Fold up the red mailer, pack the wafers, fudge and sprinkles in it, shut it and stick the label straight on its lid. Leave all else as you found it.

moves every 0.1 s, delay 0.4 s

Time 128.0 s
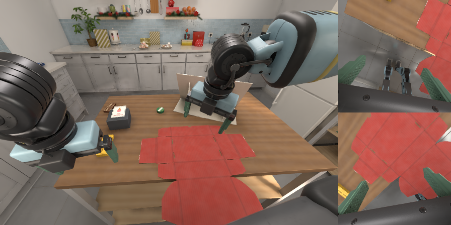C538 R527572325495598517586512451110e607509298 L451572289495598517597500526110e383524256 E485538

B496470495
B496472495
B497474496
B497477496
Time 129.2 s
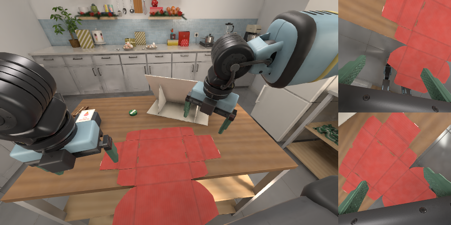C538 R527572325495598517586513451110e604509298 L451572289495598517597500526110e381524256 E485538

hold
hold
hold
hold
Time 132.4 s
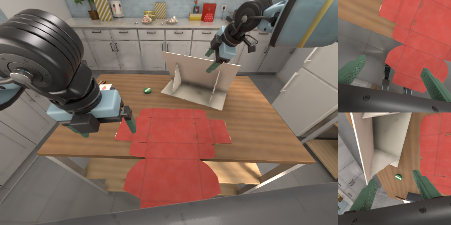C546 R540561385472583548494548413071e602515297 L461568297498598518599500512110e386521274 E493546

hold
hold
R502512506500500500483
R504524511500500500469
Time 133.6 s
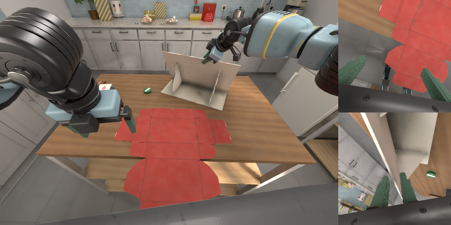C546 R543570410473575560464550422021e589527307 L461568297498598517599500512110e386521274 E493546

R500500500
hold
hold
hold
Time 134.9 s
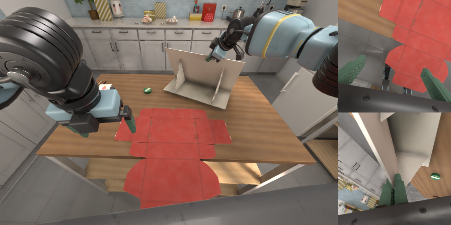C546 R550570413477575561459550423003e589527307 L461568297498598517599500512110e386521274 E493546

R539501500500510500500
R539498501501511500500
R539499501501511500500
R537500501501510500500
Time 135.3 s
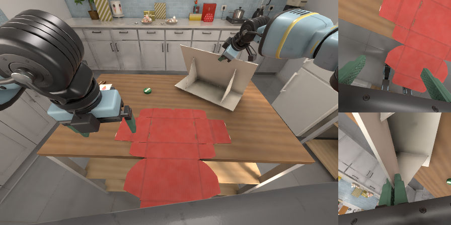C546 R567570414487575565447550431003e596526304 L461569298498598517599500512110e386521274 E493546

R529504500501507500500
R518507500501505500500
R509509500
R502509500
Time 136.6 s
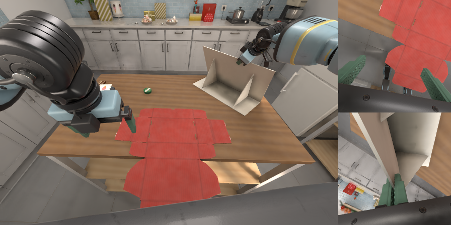C546 R591575415502575566433550445003e602529302 L461569298498598517599500512110e386521274 E493546

hold
R496492497500500500506
R490479492
R484472486499498500510
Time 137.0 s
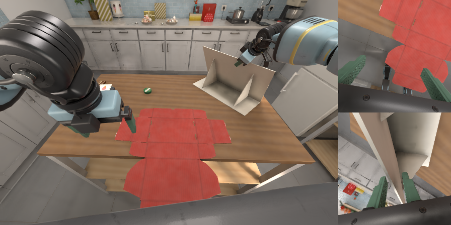C546 R591575415502575566433550445030e602529302 L461569297498598517599500512110e386521274 E493546

R479475479498496500500e509477486
R475485472497493499500
R471498464496488499500
R468508458495485499500
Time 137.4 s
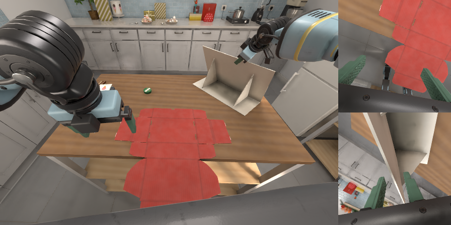C546 R589571413502575566433550445036e603526301 L461569297498598517599500512110e386521274 E493546

R467509456495484499500
R466509456495484498500
R466510456494484498500
R466510456494484499500e509497490 L497510504500500500480
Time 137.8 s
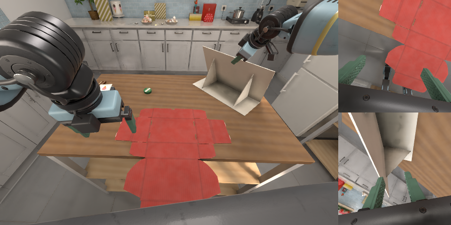C546 R577565399494578562443548434040e609518294 L461569298498598517599500512110e386521275 E493546

R467510456494484499500 L494527512499499499500
R467510456494483498500 L491540518499498498460
R466509456494483498500 L489543520
R466510456494484499500 L489542519500499499469
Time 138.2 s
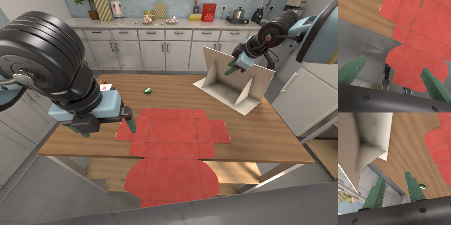C546 R562569379482583554461544419040e617518288 L460569298498598518599500512110e386521275 E493546

R467512456494484499500e499498500 L490542519499498498500
R469517459494483498504e495498504 L490542519499498498474
R470526464494483497500e491502510 L489542519e496520499
R474537475495487495519e485505517 L490543519500499498474e498519499
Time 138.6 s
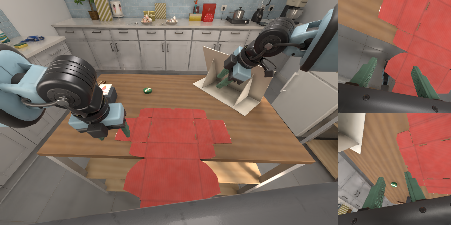C546 R548573359473587541483538409040e620517284 L456586305500599516599498514062e383531275 E493546

R482545490497494493500e478504522 L491543519499498498500
R489550502499499492516e476509524 L491543516499498499485e500512501
R494552509500501493500e479522524 L493545512500499499500e502523501
R497552512500502493515e480526523 L497540508
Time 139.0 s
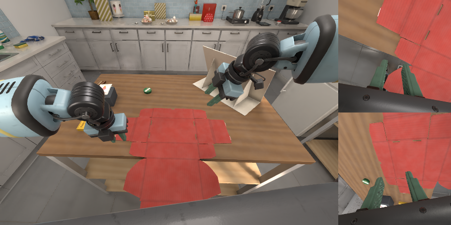C546 R535582342469591527508530405050e618516286 L452605313502599515599496516022e381541275 E493546

R499551513500502492500e475523522 L499533502
R499550511500501493500e480527518 L500523500
R499551508e487535514 L500519500
R500546504500500499500 L500513499
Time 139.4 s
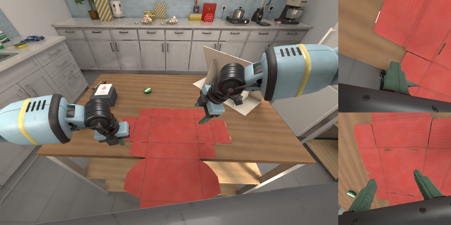C546 R531604343479595524513527405081e608521296 L448624320503599513598494518000e381550275 E493546

R500533502 L500508500
R500521502
hold
R500513502501500500503
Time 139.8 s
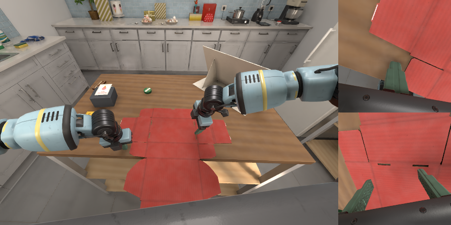C546 R530626347487596524514526404088e599534305 L448633320503599514598494518000e383556276 E493546

hold
hold
hold
R501512501
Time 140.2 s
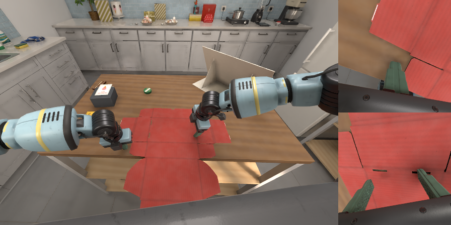C546 R530631348487596523514525404087e598539307 L448633321503599515598494518000e383557276 E493546

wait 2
L504507501
L508507501
L512506501
L515505501
L515505501
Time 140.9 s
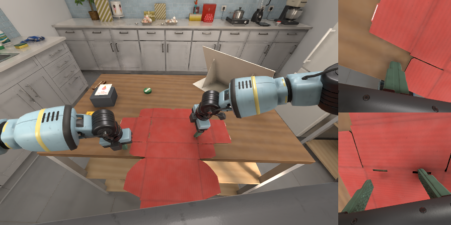C546 R530630348487597522515524404089e597539307 L448633321503599514598494518000e383557276 E493546

L513504501
L510500501
L507496501
L507489501
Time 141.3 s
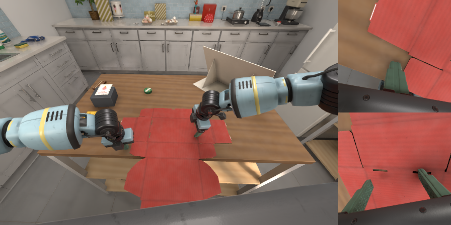C546 R531630348488597522515524404089e598539306 L450633321501599514598496518000e385557278 E493546

L509483502
L512481502
L512482501
L500489502
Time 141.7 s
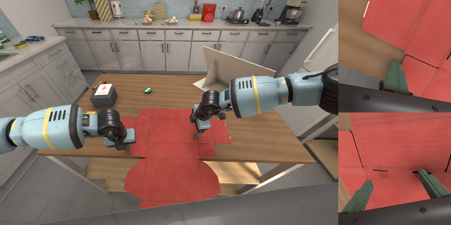C546 R530630348487597522515524404090e598539306 L452632320502599514598496518000e386557278 E493546

R501512501502501501500 L487500502
L485518502
L494530501
L505523501
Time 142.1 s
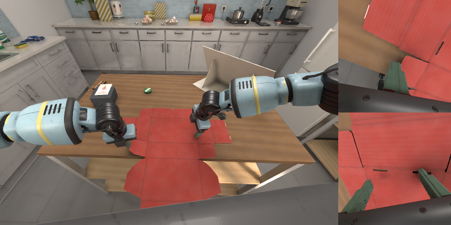C546 R530630348487597523515524404090e598539306 L454626321502599514598496518000e386553279 E493546

L512508501
L511499501
L507495501
L506489501
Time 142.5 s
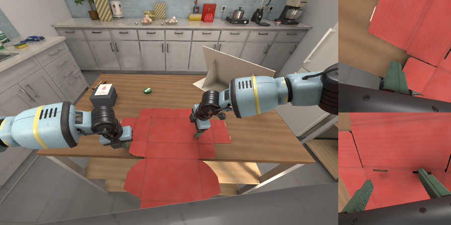C546 R530630348487597522515524404090e598539306 L450631321503599514598494518000e383557276 E493546

L507485501
L510483501e503489504
L515482501
L522482501
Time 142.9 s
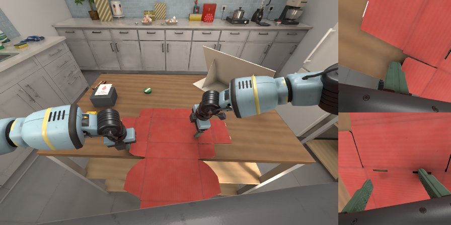C546 R530630348488597522515524404090e598539306 L452632321503599514598495518000e386557278 E493546

L528484500
L534490500
L535496501
L533500501
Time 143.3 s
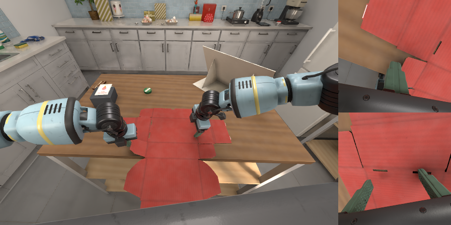C546 R530630348488597522515524404090e598539306 L455624321503599514598495518000e387553280 E493546

L531507500
L528515500
L524522500
L517525500
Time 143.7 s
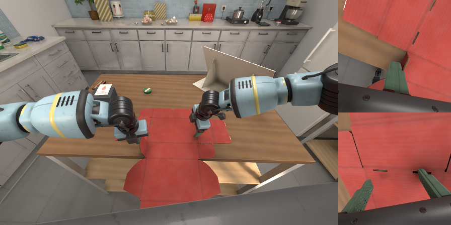C546 R530630348487597522515524404090e597539306 L468619320503599514598494518000e395552286 E493546

L511524500
L505515501
L501503501
L497484502
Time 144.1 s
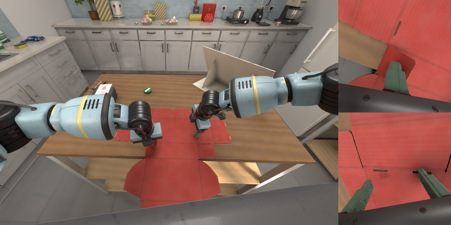C546 R530630348487597522515524404090e597539306 L479623320503599514598494518000e406556291 E493546

L492464502500499499500
L484457503500496496500
L479460503500494492500e467479486
L474463503501492490500
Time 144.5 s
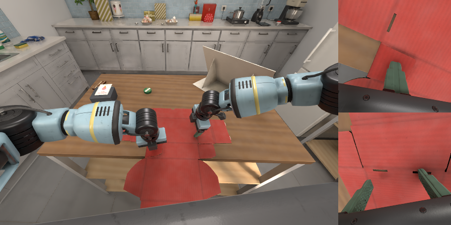C546 R530630348487597522515524404090e597539306 L483630320503599514598494518000e409559292 E493546

L475466503501492490500
L484481502500495493500
L495494502
hold
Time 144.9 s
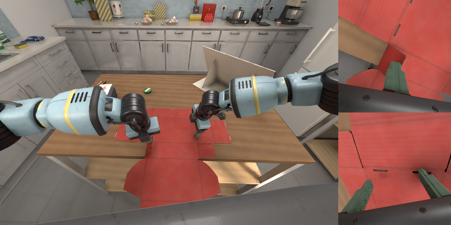C546 R530631348487597522515524404090e597539306 L477614320509598515596488523000e399551288 E493546

L501501502
hold
hold
L500501502
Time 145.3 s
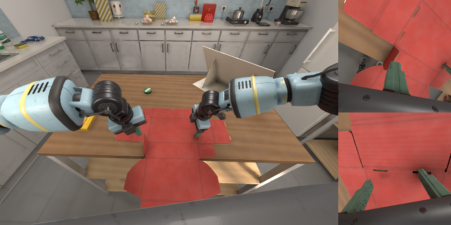C546 R530631348487597522515524404090e597539306 L470604321518597517593477530000e389548282 E493546

L500501503
hold
hold
hold
R494493499501508502497 L483500499498493499500
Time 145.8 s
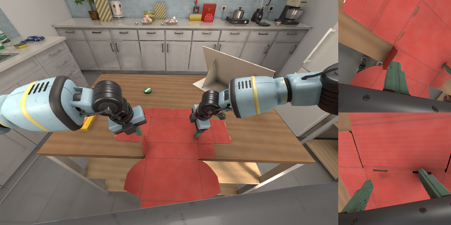C546 R530631348487597522515524404090e597539306 L470604321518597517593478530000e389548282 E493546

R487476496499516503487 L465498497497485498500
R476467493496522503500 L457496495497482497500
R471471487491526502489 L457497493497482497500
R468476484489528502500e473487508 L459499494496482497500
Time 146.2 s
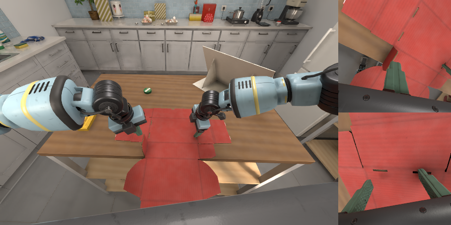C546 R530631348488597522513523404090e597539306 L469604321518597517592478531000e389548282 E493546

R467478484489528502489e472486507 L460498495496482497500
R466479484489527502500 L459498495496483497500
R466482484488527501494 L458498495497483497500e479496469
R467487485488527500500 L459498495497482497500
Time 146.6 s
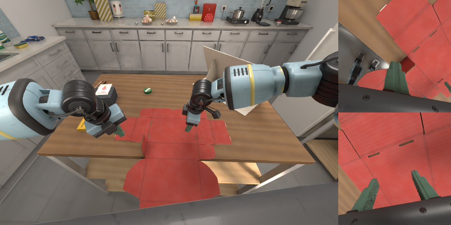C546 R520618343491598516478514403066e592534308 L451603319517597517579476556000e377548271 E493546

R468493486489527498500 L462498495497484497500
R469498486489527496500 L477499497497490499500
R469501487489526495495 L493501499
R470504488489526494500
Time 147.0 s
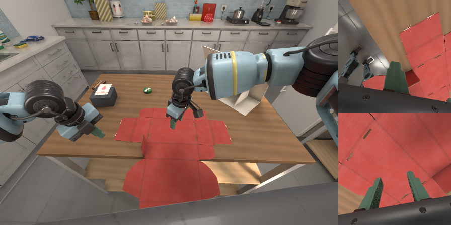C546 R505609336494600503440499420048e580529310 L433601316518597517560475576000e367547257 E493546

R470506488489527494500
R469506487489527494500
R469508487490526494493
R474513488492522495500
